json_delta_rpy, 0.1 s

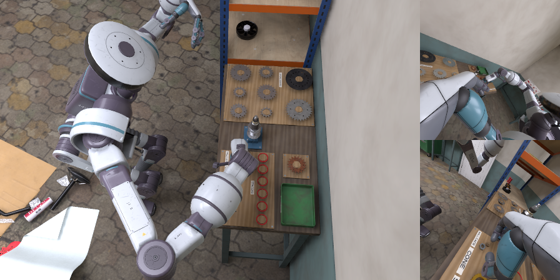R 581 -106 846, 0 0 -100, -6 100 0, 16, tips 24 33 133, 25 83 135, 9 55 93. L 296 269 1151, -40 -86 -32, -92 35 20, 119, tips 21 14 152, 30 -130 154, 6 -130 154. Base. Camera 604 -827 2341, -9 47 -88, 99 14 -2

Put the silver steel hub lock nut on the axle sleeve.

{"right": {"position": {"x": -2.8, "y": 2.4, "z": -4.2}, "rotation": {"roll": 0.0, "pitch": 0.0, "yaw": 0.6}, "grip": 0.14}}
